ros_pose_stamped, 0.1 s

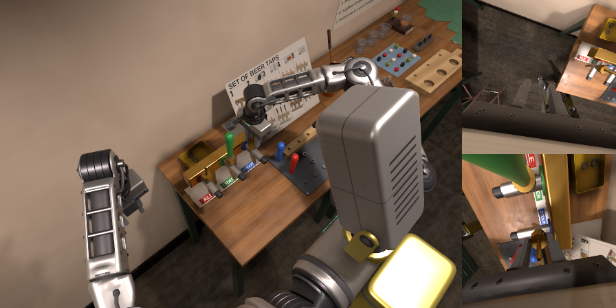R 490 -142 185, 0 0 -100, 100 -5 0, 33. L 460 315 353, 0 0 -100, 0 -100 0, 34. Base. Camera 59 348 1052, 42 -38 -82, -70 -72 -3
right_pose: {position: {x: 0.4896, y: -0.1417, z: 0.1852}, orientation: {x: 0.724, y: 0.690, z: 0.000, w: 0.001}}
right_gripper: {position: 0.0325}
left_pose: {position: {x: 0.4602, y: 0.3146, z: 0.3528}, orientation: {x: -1.000, y: -0.002, z: 0.001, w: 0.000}}
left_gripper: {position: 0.0336}
base: {forward: 0.0000, left: 0.0000, turn_left: 0.000}

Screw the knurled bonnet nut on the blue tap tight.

right_pose: {position: {x: 0.4898, y: -0.1414, z: 0.1853}, orientation: {x: 0.740, y: 0.672, z: -0.001, w: 0.001}}
right_gripper: {position: 0.0000}
left_pose: {position: {x: 0.4603, y: 0.3145, z: 0.3528}, orientation: {x: -1.000, y: -0.001, z: 0.001, w: 0.000}}
